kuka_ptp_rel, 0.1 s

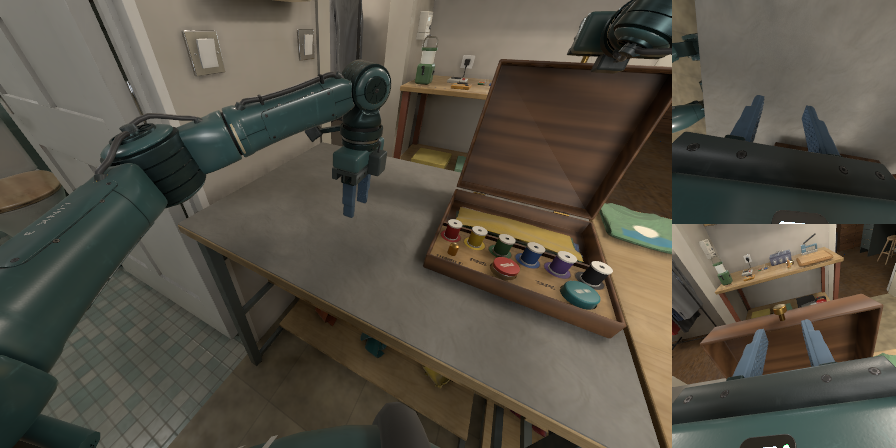R joints 122 35 -112 68 -133 52 71, 738 -327 362, 93 -31 -21, -32 -95 -1, 43. L joints 95 15 -79 70 90 -103 -53, 537 67 115, 0 1 -100, 95 -31 0, 49. Torso joints 253. Base. Head 12 38. Camera 114 18 394, 77 16 -61, 21 -98 0

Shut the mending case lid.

R: PTP_REL {A1 -1.24, A2 -1.66, A3 0.31, A4 -4.07, A5 0.65, A6 -1.97, A7 -1.55}
L: PTP_REL {A1 0.01, A2 0.03, A3 0.01, A4 0.06, A5 0.01, A6 0.00, A7 0.03}
